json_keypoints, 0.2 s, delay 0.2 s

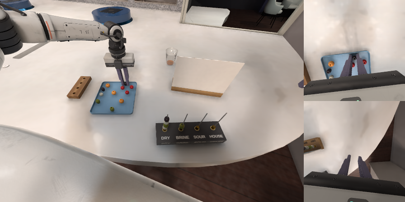R 599 -395 177, 0 0 -100, -24 -97 0, 30. L 540 328 21, 0 0 -100, 34 -94 0, 16. Base. Head 20 51. Camera 142 26 443, 60 22 -77, 34 -94 0
{"right": {"points": [598.6, -395.2, 297.2, 605.0, -371.0, 177.2, 593.1, -419.5, 177.2]}, "left": {"points": [540.6, 328.3, 141.0, 546.7, 311.2, 21.0, 534.2, 345.3, 21.0]}, "base": [0.0, 0.0, 0.000], "head": [0.347, 0.883]}

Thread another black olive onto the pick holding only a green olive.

{"left": {"points": [540.0, 327.1, 160.2, 545.2, 312.4, 40.2, 534.5, 341.8, 40.2]}, "base": [0.0, 0.1, 0.000]}
